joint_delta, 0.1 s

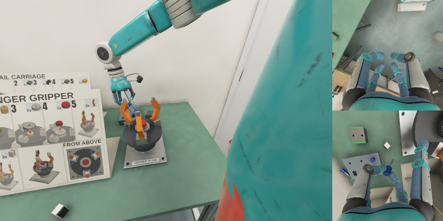R joints 76 43 -97 58 -78 71 127, 543 -324 147, -12 -6 -99, 16 98 -8, 11, tips 0 -13 122, 81 0 120, 0 12 122, -76 0 122. L joints 70 76 -50 99 -85 105 -99, 449 394 407, -1 4 -100, -73 -68 -2, 23, tips 0 18 123, 18 0 123, 0 -18 123, -18 0 123. Torso joints 660. Base. Head -53 33. Camera 130 -71 404, 50 -67 -55, -80 -60 0

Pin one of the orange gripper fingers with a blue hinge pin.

R500484495477546596508489t500509496i504500497m500487493r500500500 L500500500500500500499501t500501500i501500500m500500500r500500500 B500500500 E500500
